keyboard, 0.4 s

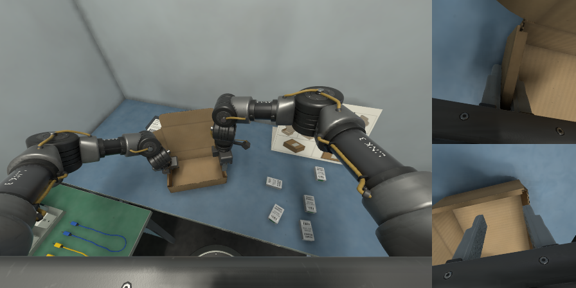R 29 612 376, 0 100 0, 18 0 -98, 50. L -232 726 417, -6 94 34, 98 0 18, 9. Base. Head 0 52. Camera 752, 0 79 62, 100 0 0

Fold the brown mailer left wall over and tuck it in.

L> d1 f7 i4 j1 x2
